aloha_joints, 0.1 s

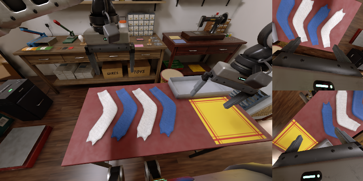R joints 30 87 -14 132 -73 97 -107, 289 -304 198, -1 17 -98, 47 87 15, 110. L joints 105 19 -81 94 -74 102 -102, 402 29 275, 0 0 -100, 0 100 0, 110. Torso joints 385. Base. Camera 119 -10 458, 68 -9 -73, -13 -99 0
[1.839, 0.330, -1.419, 1.649, -1.294, 1.782, -1.774, 1.00, 0.523, 1.521, -0.236, 2.300, -1.274, 1.699, -1.860, 1.00, 0.385, 0.000, 0.000, 0.000]

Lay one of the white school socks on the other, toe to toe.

[1.838, 0.329, -1.417, 1.647, -1.294, 1.785, -1.774, 1.00, 0.735, 1.420, -0.474, 2.301, -1.332, 1.719, -1.765, 1.00, 0.384, 0.000, 0.000, 0.000]
